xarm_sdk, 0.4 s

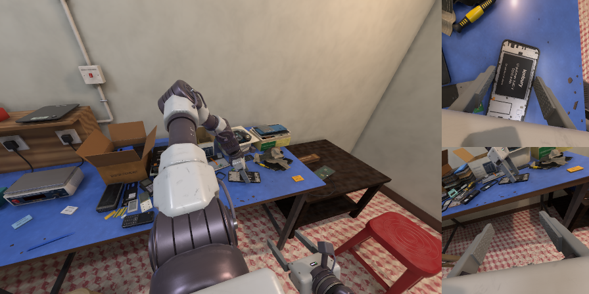R 339 279 61, 0 92 -39, 100 0 0, 90. L 364 621 15, 42 -14 -90, -33 -95 0, 75. Camera 78 90 579, 22 80 -55, 96 -27 0
right.set_servo_cartesian([338.9, 278.8, 60.8, -179.3, -67.0, 89.3])
right.set_gripper_position(738)
left.set_servo_cartesian([364.2, 620.7, 14.9, -179.8, -26.1, -19.1])
left.set_gripper_position(615)

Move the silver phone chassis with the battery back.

right.set_servo_cartesian([338.9, 278.6, 60.8, -179.3, -67.0, 89.3])
left.set_servo_cartesian([364.4, 620.3, 14.6, -179.8, -26.1, -19.1])
left.set_gripper_position(705)
